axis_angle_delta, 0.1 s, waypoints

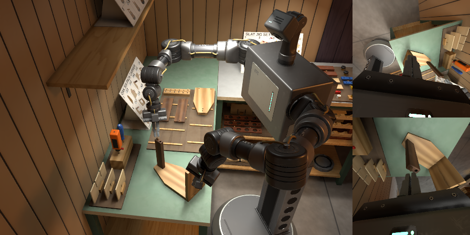R 571 -153 249, 6 36 -93, -99 14 -1, 3. L 500 223 307, 20 -23 -95, 63 -72 31, 0. Base. Camera 745 919 1264, -19 -74 -65, -96 27 -3

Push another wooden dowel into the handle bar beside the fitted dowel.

right position: -6.2 -10.5 1.7; rotation: 0.00 -0.01 -1.00 22.6; gripper: 2.0
left position: -0.1 0.0 0.0; rotation: -0.15 -0.98 0.13 0.1; gripper: 0.5
base: 0.0 0.0 0.0
